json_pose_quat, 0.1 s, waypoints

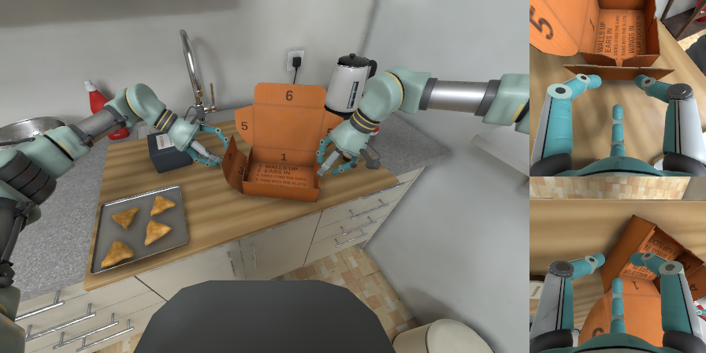R 531 -172 106, 5 32 -94, 14 93 33, 43, tips 0 -30 147, 26 14 147, -25 14 147. L 573 130 109, -7 -74 -66, -90 -25 37, 56, tips 0 36 147, 31 -18 147, -31 -18 147. Base. Head 0 47. Camera 102 -1 527, 68 0 -73, 0 -100 0
{"right": {"position": [0.531, -0.172, 0.106], "rotation": [0.013, 0.071, 0.983, 0.166], "gripper": 0.043, "thumb": [0.000, -0.030, 0.147], "index": [0.026, 0.014, 0.147], "middle": [-0.025, 0.014, 0.147]}, "left": {"position": [0.573, 0.130, 0.109], "rotation": [0.363, 0.767, -0.494, 0.190], "gripper": 0.056, "thumb": [0.000, 0.036, 0.147], "index": [0.031, -0.018, 0.147], "middle": [-0.031, -0.018, 0.147]}, "base": [0.000, 0.000, 0.000], "head": [-0.001, 0.819]}

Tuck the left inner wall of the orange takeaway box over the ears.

{"right": {"position": [0.531, -0.170, 0.092], "rotation": [0.012, 0.070, 0.985, 0.155], "gripper": 0.049, "index": [0.029, 0.014, 0.149], "middle": [-0.029, 0.021, 0.149]}, "left": {"position": [0.575, 0.115, 0.116], "rotation": [0.378, 0.753, -0.506, 0.184], "gripper": 0.055}, "head": [-0.003, 0.818]}
